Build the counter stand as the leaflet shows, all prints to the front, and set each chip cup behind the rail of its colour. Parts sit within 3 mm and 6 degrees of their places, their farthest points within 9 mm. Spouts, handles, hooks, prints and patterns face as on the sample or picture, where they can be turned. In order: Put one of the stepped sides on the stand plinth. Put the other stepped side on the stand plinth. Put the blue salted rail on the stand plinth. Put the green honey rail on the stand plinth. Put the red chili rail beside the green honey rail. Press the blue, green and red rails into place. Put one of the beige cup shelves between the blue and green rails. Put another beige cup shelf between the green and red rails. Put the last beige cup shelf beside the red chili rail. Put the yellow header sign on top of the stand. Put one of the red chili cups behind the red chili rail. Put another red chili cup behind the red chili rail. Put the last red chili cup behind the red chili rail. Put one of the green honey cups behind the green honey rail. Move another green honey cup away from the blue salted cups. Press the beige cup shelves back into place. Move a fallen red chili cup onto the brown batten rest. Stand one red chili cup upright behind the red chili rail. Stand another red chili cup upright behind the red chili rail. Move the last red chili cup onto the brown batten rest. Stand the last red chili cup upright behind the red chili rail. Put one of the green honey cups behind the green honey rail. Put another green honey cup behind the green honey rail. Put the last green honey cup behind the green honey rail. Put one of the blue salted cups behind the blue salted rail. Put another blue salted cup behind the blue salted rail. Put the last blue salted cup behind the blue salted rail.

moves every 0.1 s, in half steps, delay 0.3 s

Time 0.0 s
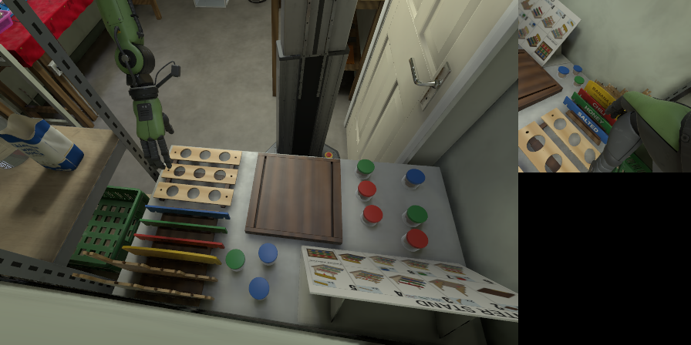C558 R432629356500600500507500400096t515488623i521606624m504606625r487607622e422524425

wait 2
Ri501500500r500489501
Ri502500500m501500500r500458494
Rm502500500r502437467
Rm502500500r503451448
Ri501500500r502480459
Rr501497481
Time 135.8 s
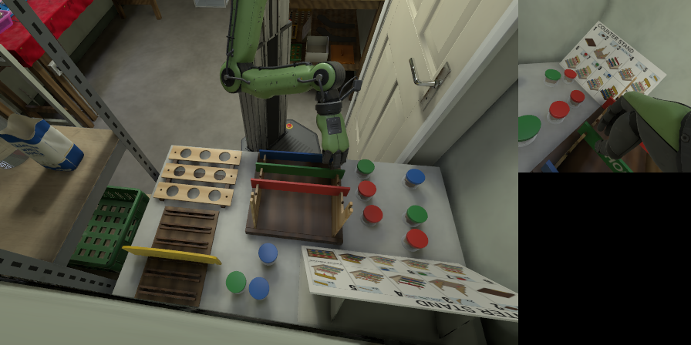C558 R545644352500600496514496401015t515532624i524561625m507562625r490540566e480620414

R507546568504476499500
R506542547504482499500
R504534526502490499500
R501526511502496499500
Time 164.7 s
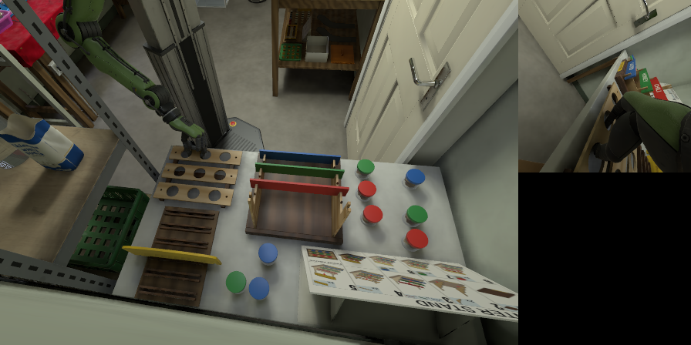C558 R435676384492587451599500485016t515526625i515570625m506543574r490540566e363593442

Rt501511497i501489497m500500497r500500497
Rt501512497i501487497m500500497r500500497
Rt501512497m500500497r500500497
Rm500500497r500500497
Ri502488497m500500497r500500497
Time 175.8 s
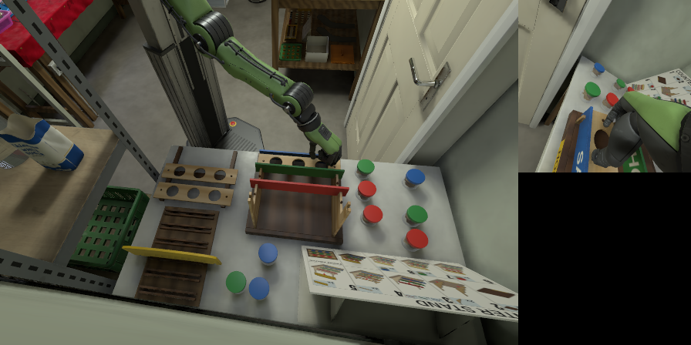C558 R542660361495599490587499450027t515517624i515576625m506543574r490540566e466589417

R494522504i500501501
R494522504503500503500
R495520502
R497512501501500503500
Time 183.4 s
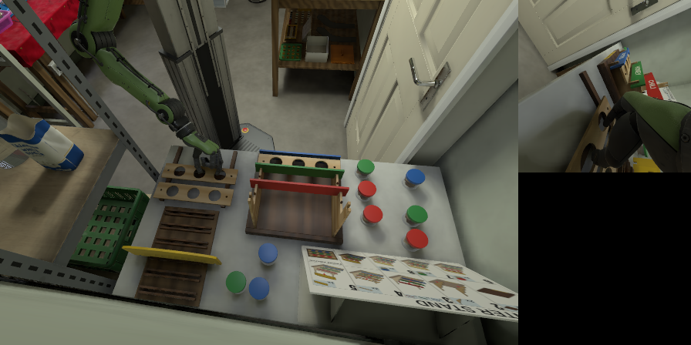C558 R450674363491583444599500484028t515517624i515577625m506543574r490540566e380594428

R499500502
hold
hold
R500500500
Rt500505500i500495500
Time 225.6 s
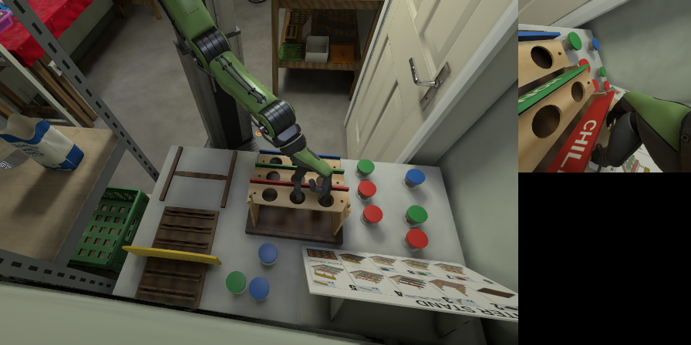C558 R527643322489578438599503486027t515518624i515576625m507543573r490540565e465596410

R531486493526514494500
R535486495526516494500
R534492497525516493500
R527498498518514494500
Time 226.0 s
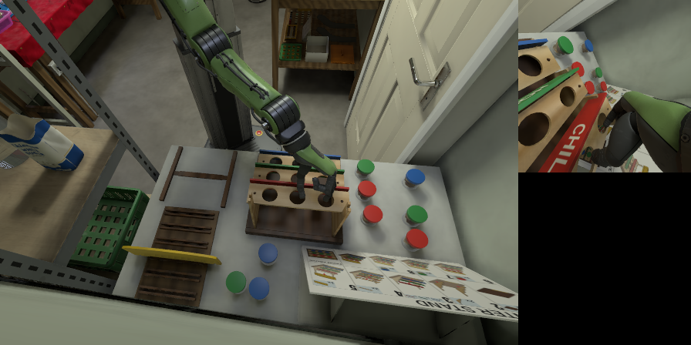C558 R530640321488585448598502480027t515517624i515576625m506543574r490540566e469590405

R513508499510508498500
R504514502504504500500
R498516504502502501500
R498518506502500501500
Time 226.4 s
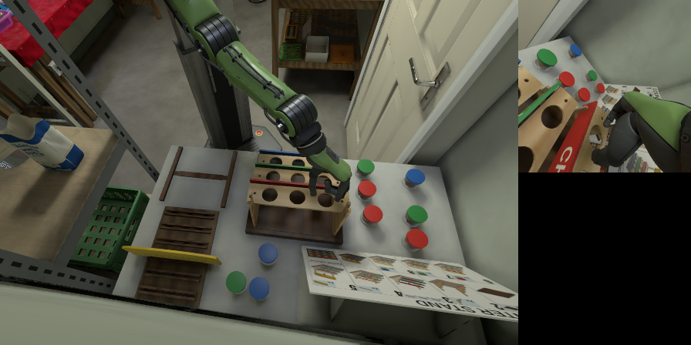C558 R536639321487592463596502471027t515517624i515576625m506543574r490540566e473581398

R496522505
R496522505i501500501
R497520503i502500501
R497514501
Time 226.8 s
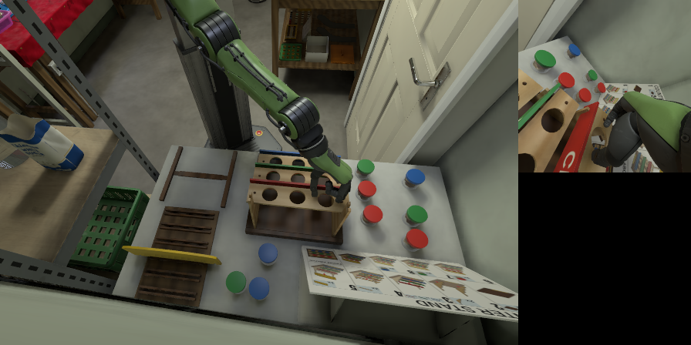C558 R536641321487592464595502470027t515517624i514576625m506543574r490540566e473580398

R500504500
R501496498
R501486498i502500500
R500484500500500500500
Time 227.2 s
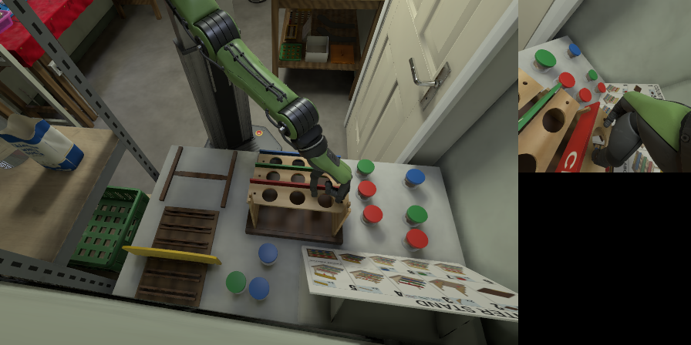C558 R536641321487592464595501470027t515517624i514576625m506543574r490540566e473580398

Ri499500500
hold
hold
hold
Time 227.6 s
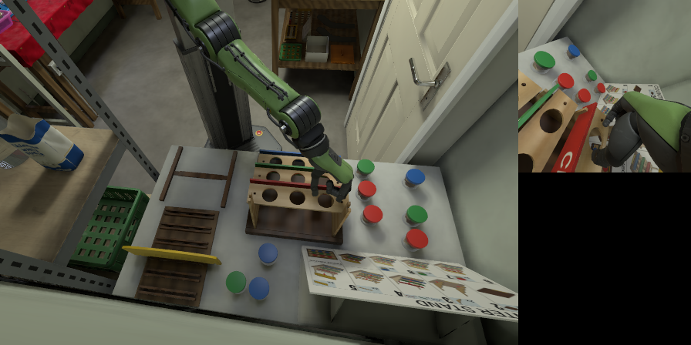C558 R536639321487592464595502470027t515517624i516576626m506543574r490540566e473581398

hold
R497490501
R495480502501498503500
R483472504504498506500
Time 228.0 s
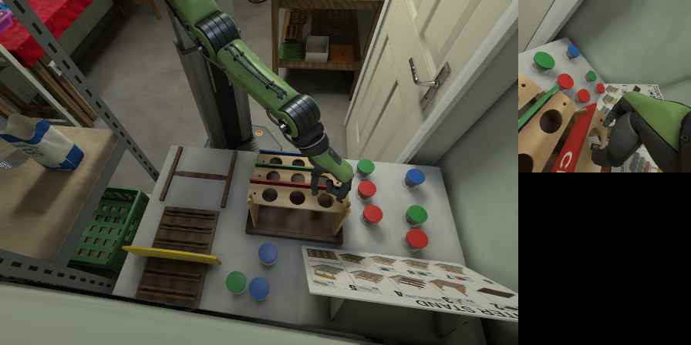C558 R536639321487593464595502470028t515517624i515577626m506543574r490540566e473581398

R470470505505498509500
R452470501506500511500
R443470496507504509500
R451476492506506507500
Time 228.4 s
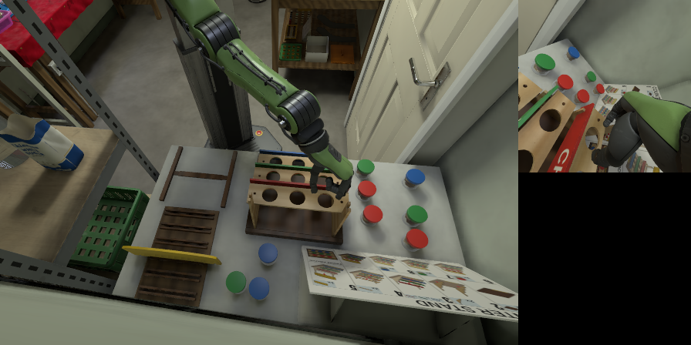C558 R534634322485593466596505471028t515517624i515577626m506543574r490540566e472583399

R466484492505506504500
R483494495
hold
R500500500
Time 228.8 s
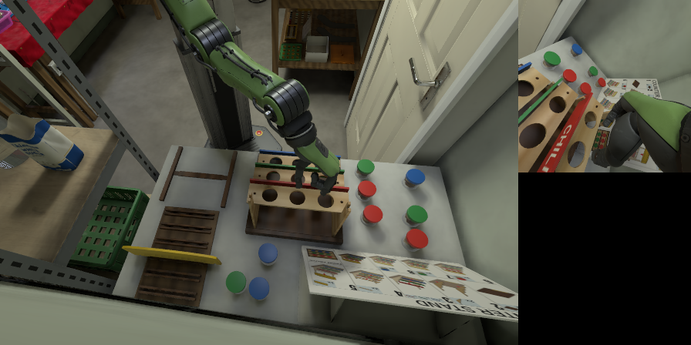C558 R524629321479593470594512469028t515517624i515576626m506543574r490540566e468585399

hold
hold
Rt500497501i501504501m500500505
Rt500488501i502513501m499504521
Rt500478500i506522500m499525542
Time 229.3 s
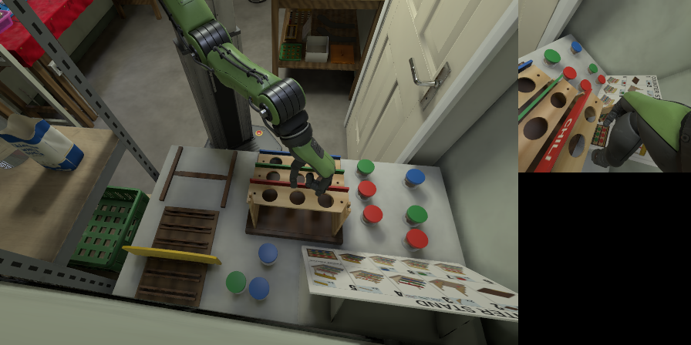C558 R522628321477593471594513468028t515517624i515576626m506543574r490540566e468586399

Rt500476498i504521498m500549543
Rt500482497i502515497m501556526
Rt500491498i504507498m501538508
Rm501518500
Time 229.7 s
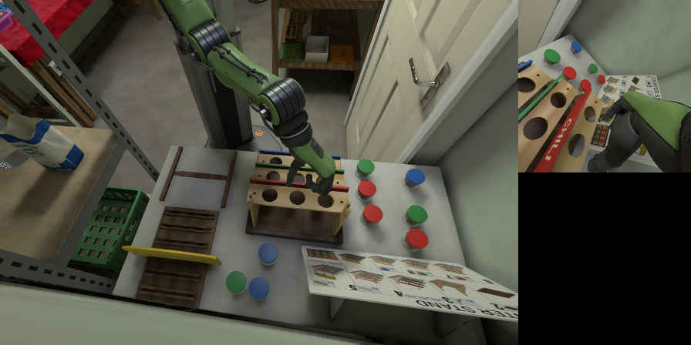C558 R522628321477593471594513468071t515496625i520599626m505567618r490540566e468586399

hold
hold
R487494495502504501500t500504501i500493501m500496500
R470488489502508501500t500512501i500484501m500488500
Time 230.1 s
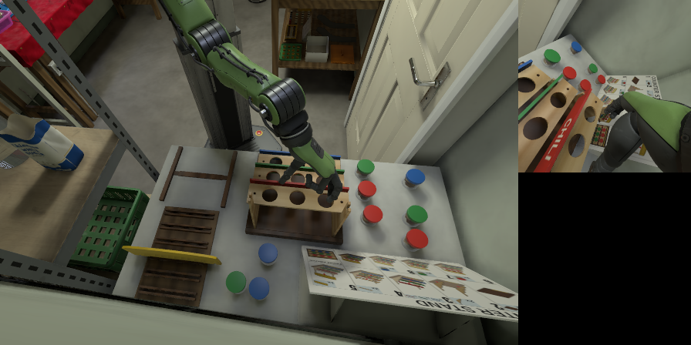C558 R522628321477593471594513468096t515487623i524605624m506606625r490540566e468585399

R444480479502516501500t500513501i500486501m500488500
R424478470504524502500t500513500i500488500m500488500
R408478461504530502500t500512500i500488500m500488500
R399482455502536501500t500513500i500489500m500488500
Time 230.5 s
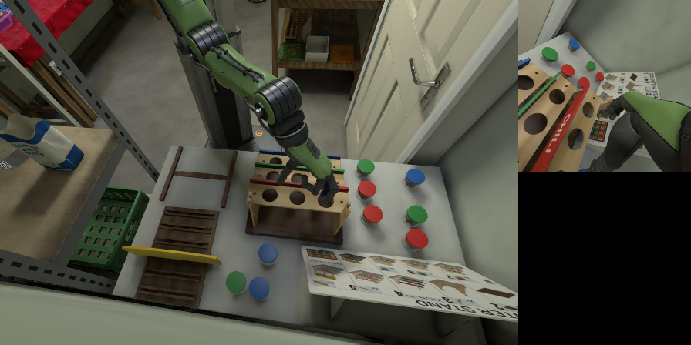C558 R517626319475593473592513462080t515498624i524591625m506596625r490540566e465587398

R395490456501538498500t500513500i500488500m500488500
R396496458501540498500t500511500i500488500m500488500
R398508464501540498500t500510500i500487500m500488500
R402518465500538496500t500509500i500489500m500488500
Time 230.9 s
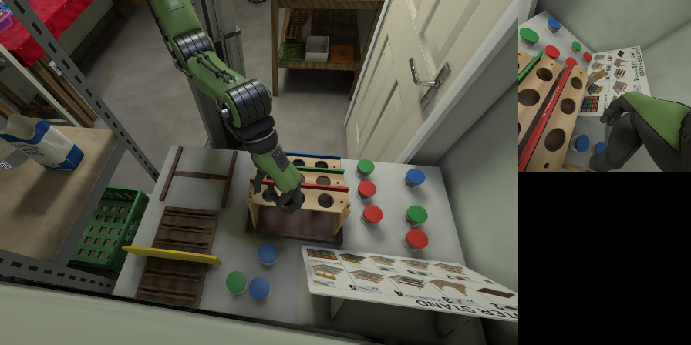C558 R496622311470594481580514441050t515514624i524577626m506581625r490540566e455588393

R405526469498538495500t500510500i500494500m500489500
R406528471498538495500t500509500i500497500m500495500
R407532474497540492500t500504500m500496500
R409534475497540492500t500500499i500499500m500499500
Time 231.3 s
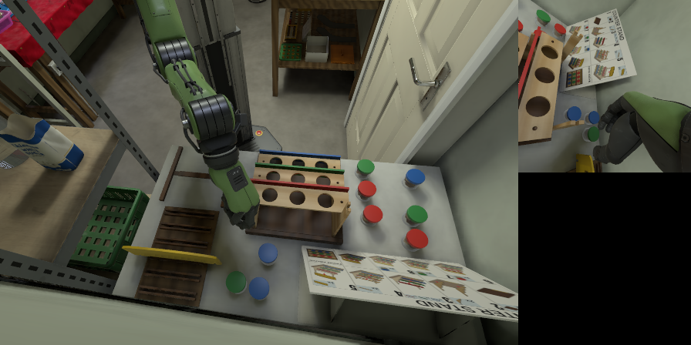C558 R476626304469594490561512421023t515526624i524563626m506565625r490540566e444589390

R410536477497538492500t500504499i499497499m500496499r500500499
R413538479495538491500t500502500i500500499m500499500r500501500
R417538480496538490500t500503499i500498499m500498499r500500499
R421540482497538488500t500500501i500501500m500501500r500500501
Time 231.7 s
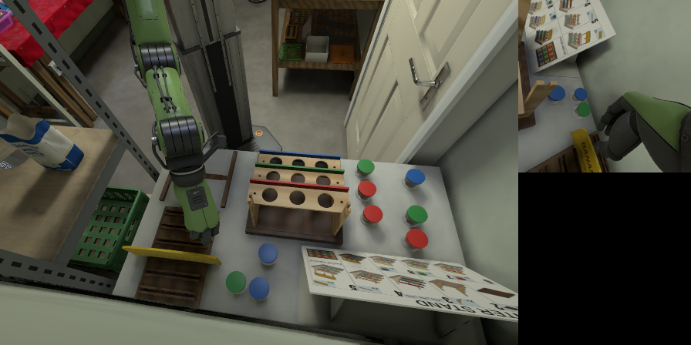C558 R457633299472596497537508407016t515531624i524561625m506562625r490540566e433591389

R427538482495536487500
R435540485495536487500t500499501
R446536490495532485500
R457534493495530485500r500500499
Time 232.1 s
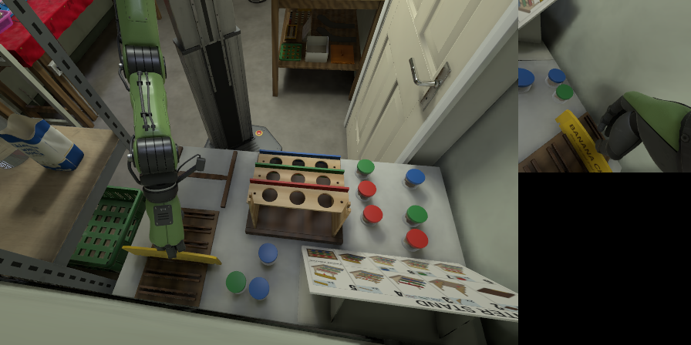C558 R442641295480598501510503401014t515532624i523561625m506561625r490540566e425590388

R474526495497522488500
R486516498497514492500
R494506500
R497502501498502499500
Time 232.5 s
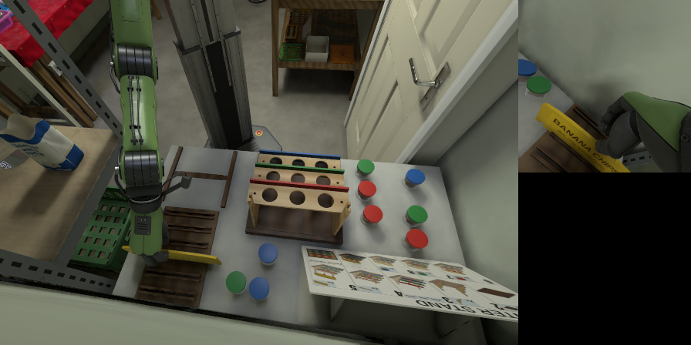C558 R433648293491600501490500401014t515532625i523561625m506561625r490540566e422589388

hold
R500498500500500500500
hold
hold
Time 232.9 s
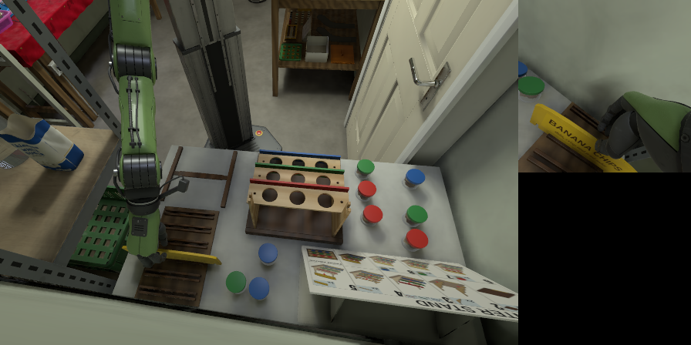C558 R432649293493600500487499401014t515532625i523561625m506561625r490540566e421589388

R501514503
R503526503501500498500
R503534503
R500532500499500497500
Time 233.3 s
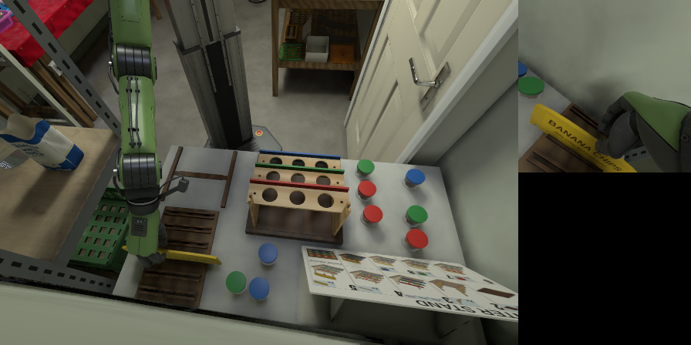C558 R432650293493600500487499401014t515532625i523561625m506561625r490540566e421589388

R500526500499500497500
R500518500
hold
hold
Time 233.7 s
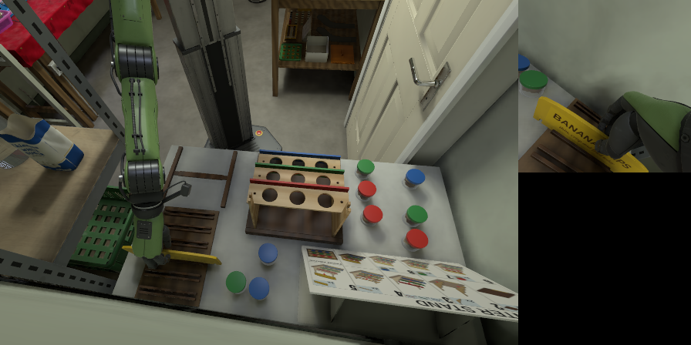C558 R432657293495600500487500401014t515532625i523561625m506561625r490540566e423589387

hold
Rt500506500i500497501m500496501
hold
Rt500506500i500495500m500495500
Rt500505500i500494500m500494500
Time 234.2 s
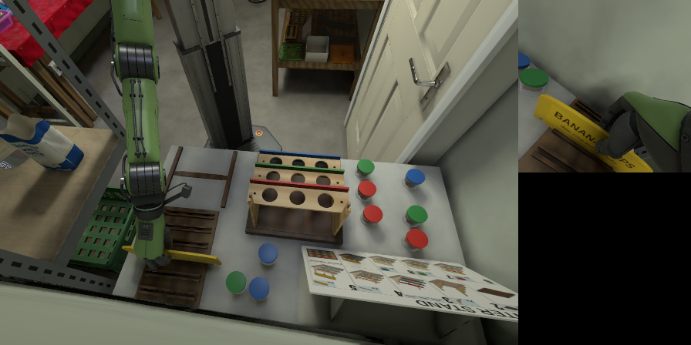C558 R432658293495600500487500401014t515532625i523561625m506561625r490540566e423588387

Rt500505500i500494500m500494500
Rt500503499i500498499m500498499
R500502500t501510496i499497498m500497497r500500499
Rt502517493i499494497m500494496r500500497
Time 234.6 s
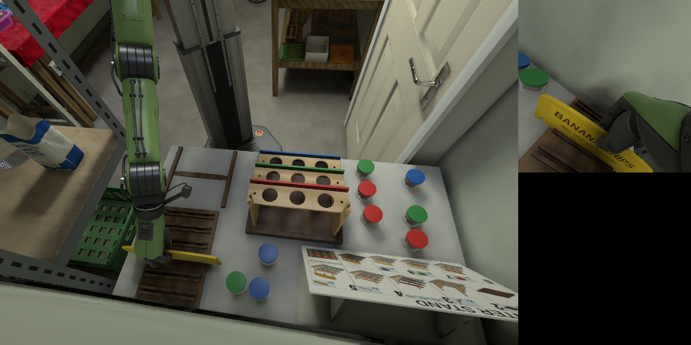C558 R432658293495600500487500401003t515538625i524556626m506556626r490540566e423588387

Rt502519492i498491496m499491495
Rr500500497
Rr500500497
Rt502517494
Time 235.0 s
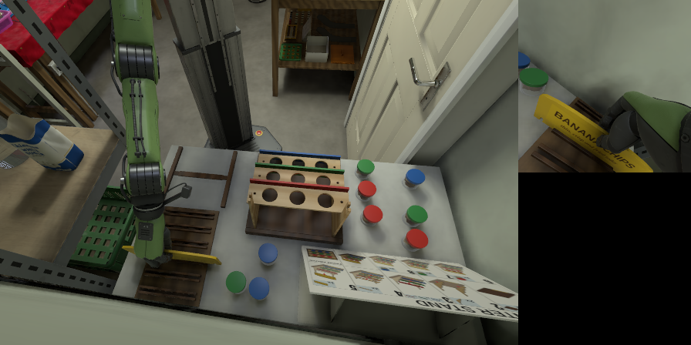C558 R432658293495600500487500401001t516539624i524556626m507556626r490540564e424588387

Rr500500497
hold
Rt502518493r500501497
Rr500498500
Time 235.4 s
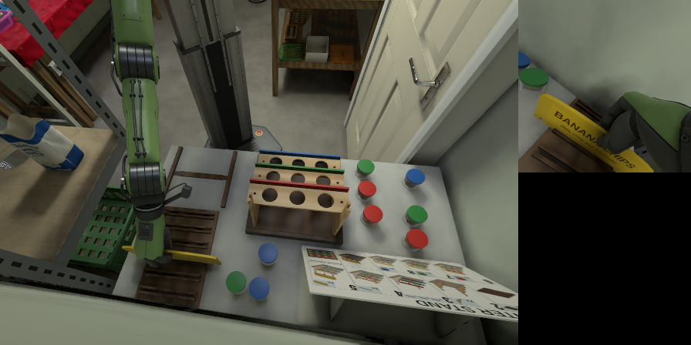C558 R432658293495600500487500401001t515539624i523555625m506555625r490540560e424588387

Rr500498500
hold
Rr500499500
hold
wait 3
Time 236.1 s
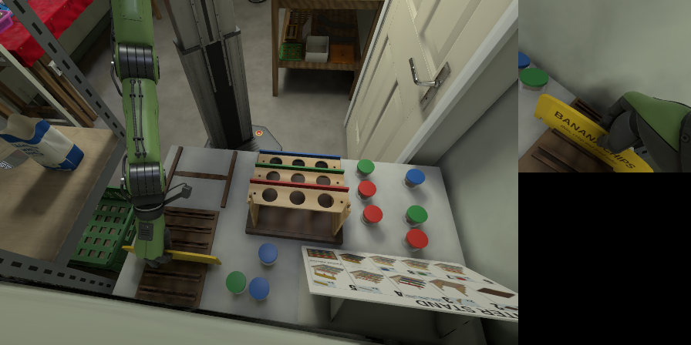C558 R432658293495600500487500401001t515539624i523555625m506555625r490538559e424588387

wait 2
R502492501
R502484501
R502476501499500502500
R502472501501500503500
R503466499502502501500
R503458499504504502500
R506442500504508500500
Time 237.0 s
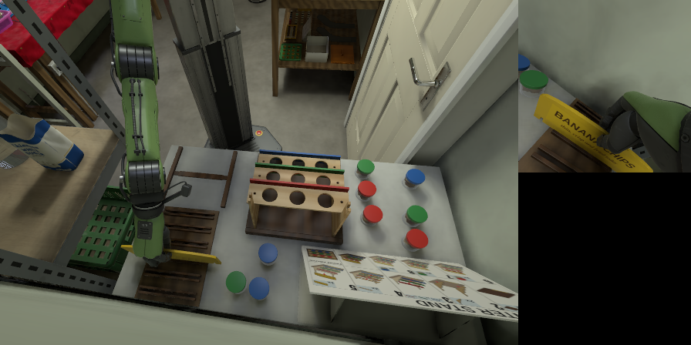C558 R433655293494600500487499401001t515539624i523555625m506555625r490538559e422589388

R510426502507512499500
R514412504508514497500
R516404504508516497500
R517402507506516496500
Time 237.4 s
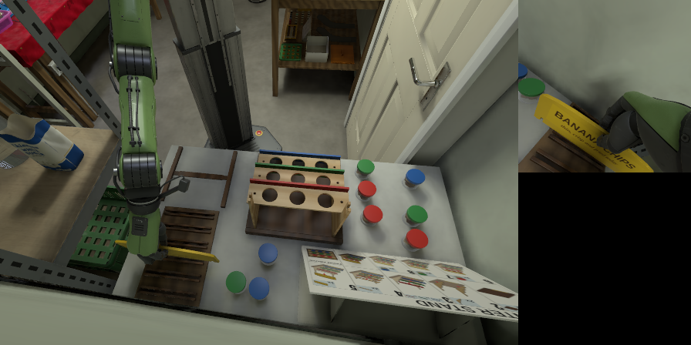C558 R434645293494600503483502402001t515539624i523555625m506555625r490538559e421589387

R517402507506514496500
R517402507504514495500
R514402508504514495500
R514406508502512494500
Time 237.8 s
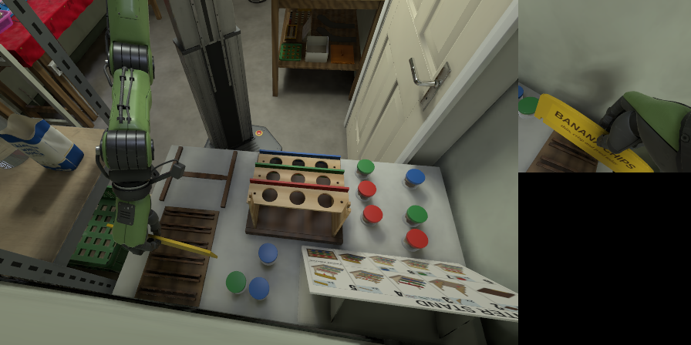C558 R437625295497600508472507404001t515539624i523555625m506555625r490538559e422585384

R512410507502510494500
R510432506502508494500
R507454505
R503480503501502498500
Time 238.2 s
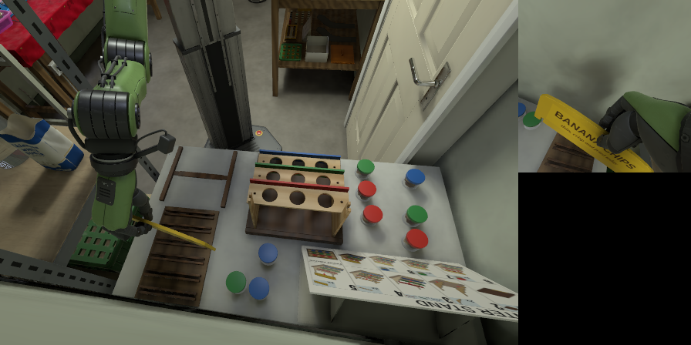C558 R440605296502599510464510407001t515539624i523555625m506555625r490538559e424579379

hold
R500498500
hold
hold
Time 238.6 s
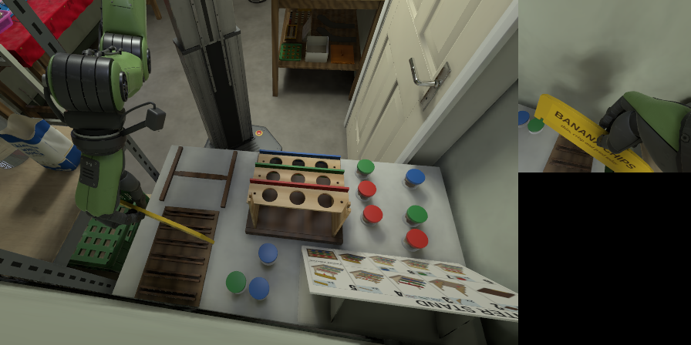C558 R441597297505599511461512409001t515539624i523555625m506555625r490538559e425577378

hold
B500500503
B501500513
B501500528
R504500500 B502500543
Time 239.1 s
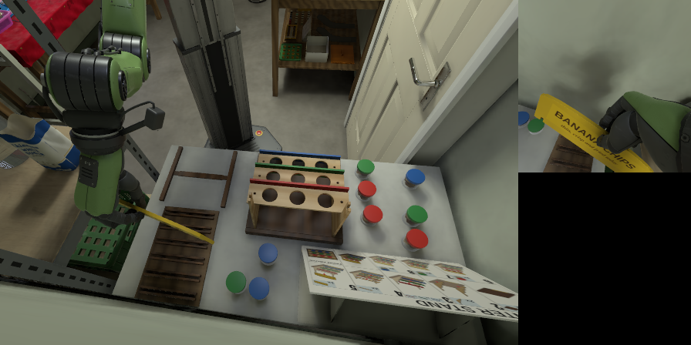C558 R441597297505599511461512409001t515539624i523555625m506555625r490538559e425577378

B503500556
R506500501 B504500565
B504500572
B504500576
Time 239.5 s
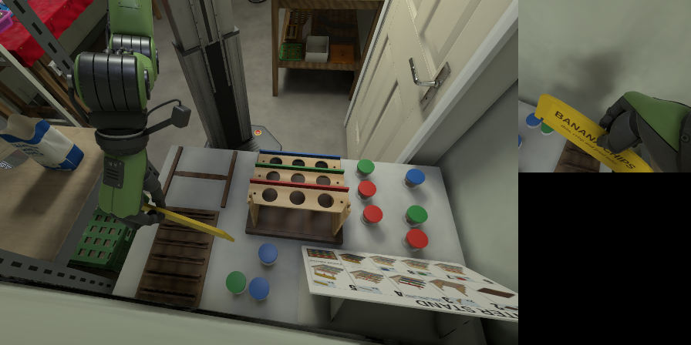C558 R458597296504599511470512405001t515539624i523555625m506555625r490538559e438577374

B504500577
B503500573
B503500568
B503500560
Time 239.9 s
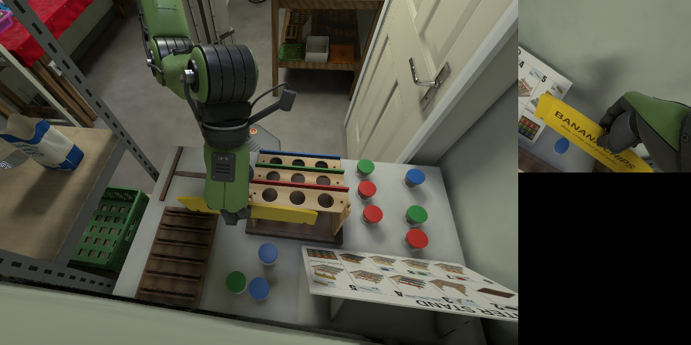C558 R499597299502599512490512401001t515539624i523555625m506555625r490538559e463577372

B503500550
B502500536
R497498500 B501500521
hold
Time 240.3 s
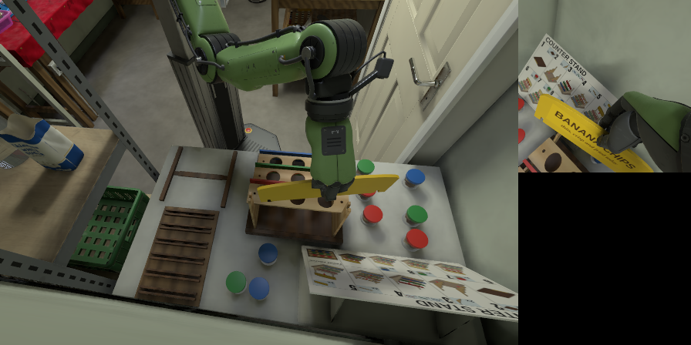C558 R534597310499599512509512401001t515539624i523555625m506555625r490538559e483577374

R496498498
hold
hold
hold
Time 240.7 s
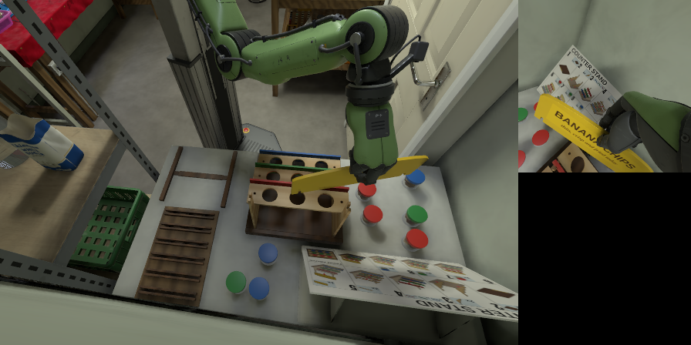C558 R543597314498599512514512402001t515539624i523555625m506555625r490538559e487577375

hold
hold
E499500
E485501
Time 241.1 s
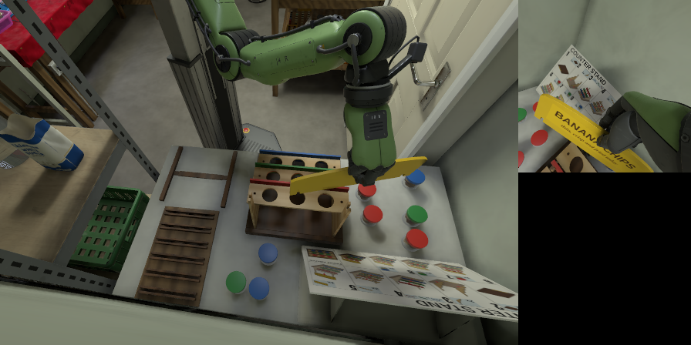C558 R543597314498599512514512402001t515539624i523555625m506555625r490538559e487577375

E458502
E425503
E402503
E397503
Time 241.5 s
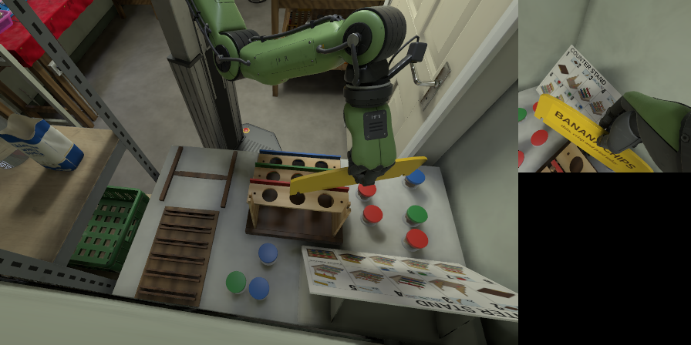C558 R543597314499599512514512402001t515539624i523555625m506555625r490538559e487577375

E415503
E446502
hold
hold
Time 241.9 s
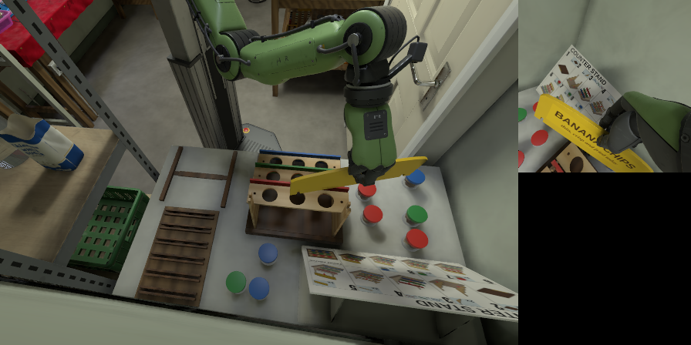C558 R543597314499599512514512402001t515539624i523555625m506555625r490538559e487577375

hold
hold
hold
hold
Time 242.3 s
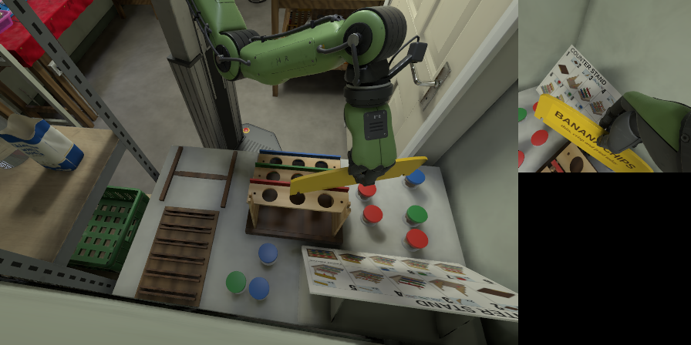C558 R543597314499599512514512402001t515539624i523555625m506555625r490538559e487577375

R489500500499502502500
R476504501499506502500
R454508500497512503500
R440510499494516504500
R425512497493520506500
R422514495491522505500
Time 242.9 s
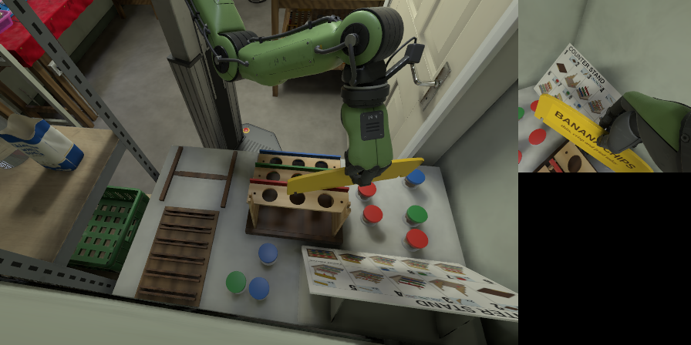C558 R540598314498599511511511401001t515539624i523555625m506555625r490538559e484579374

R425518492491522505500
R434520492490520504500
R454518496491514501500
R475514498494510500500
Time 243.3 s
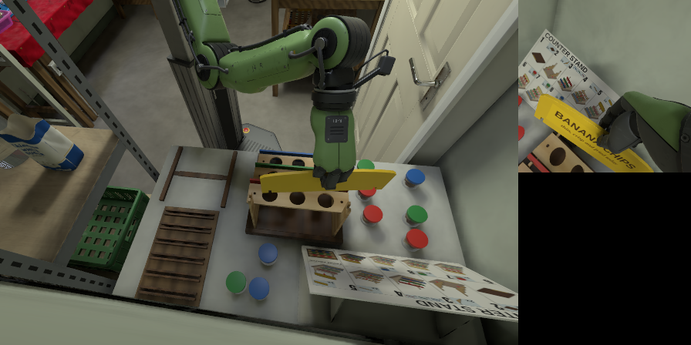C558 R525601313496600506496505400001t515539624i523555625m506555625r490538559e471583373

R489508500
hold
hold
hold
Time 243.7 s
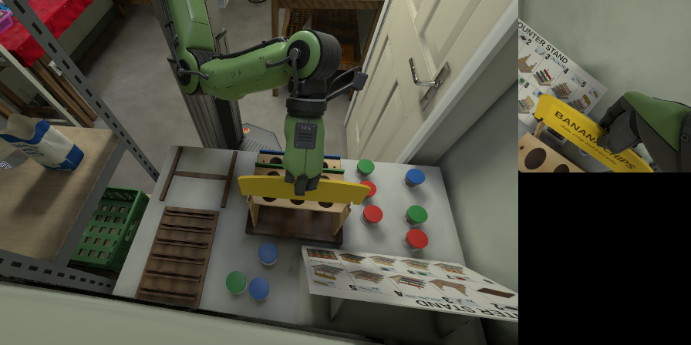C558 R516604311496600501487500401001t515539624i523555625m506555625r490538559e464585373

R500498500
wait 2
R503504499
R503510499501500498500
R503514499499500497500
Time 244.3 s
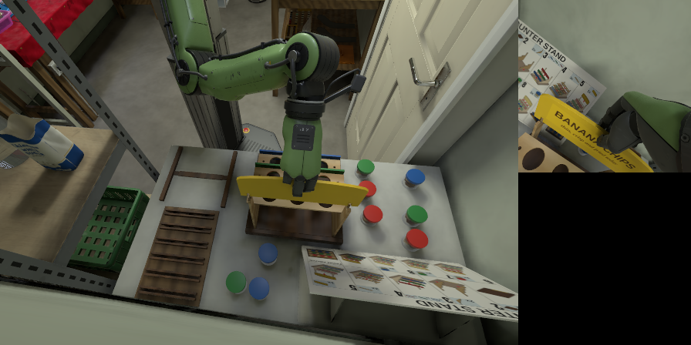C558 R516604311496600501487500401001t515539624i523555625m506555625r490538559e464585373

R500516500
R499516502
R499516502
R499514502
